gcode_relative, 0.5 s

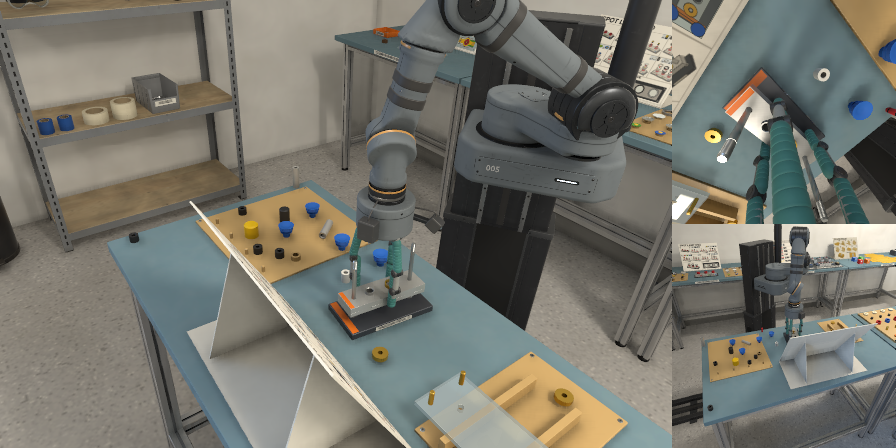R 332 -179 44, 0 0 -100, -65 -76 0, 71. Base. Camera 1089 20 678, -79 -30 -54, -37 93 2

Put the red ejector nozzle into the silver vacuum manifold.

G91 G1 X0.3 Y-0.2 Z-1.6 A0.2 B0.1 C-0.1 S87.9
